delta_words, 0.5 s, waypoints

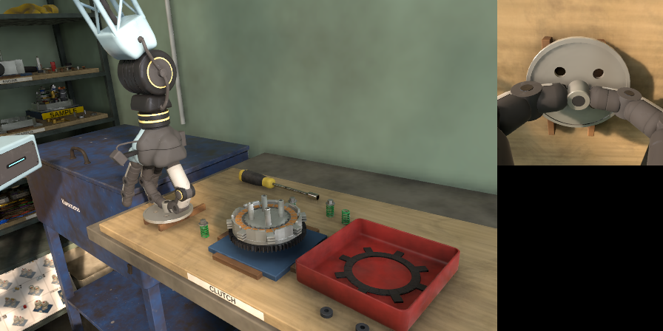R -194 330 727, -1 100 0, -75 0 66, 16, tips 0 -22 157, 30 107 170, 0 17 159, -30 107 170. Camera 371, -2 32 95, 100 7 0

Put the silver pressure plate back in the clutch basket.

R right 3 up 20 near 2 close 15t500507497i500490506m500489494r500492504
